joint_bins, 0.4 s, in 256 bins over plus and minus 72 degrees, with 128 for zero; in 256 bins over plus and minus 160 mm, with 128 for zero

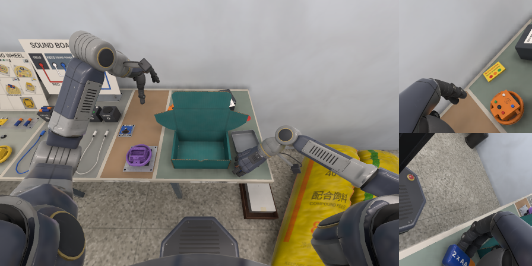R joints 70 67 -110 97 105 -66 -106, 358 -181 17, 20 13 -97, -53 85 1, 26, tips 15 27 124, 23 68 125, 7 68 125, -10 40 62, -21 40 56. L joints 37 65 -47 95 47 -92 16, 572 190 267, 7 -2 -100, -96 26 -7, 96, tips 15 12 123, 24 -105 124, 6 -106 125, -10 -40 66, -21 -39 60. Torso joints 581. Base. Head 0 54. Camera 106 0 632, 59 0 -81, 0 -100 0

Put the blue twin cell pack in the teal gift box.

129 131 131 131 130 126 131 29 128 128 128 128 128 128 128 128 128 128 129 125 127 128 126 128 128 128 128 128 128 128 255 128 128 128 128 128 128 128 128 128 128 128 128 128 128 128 128 128 128 128 128 128
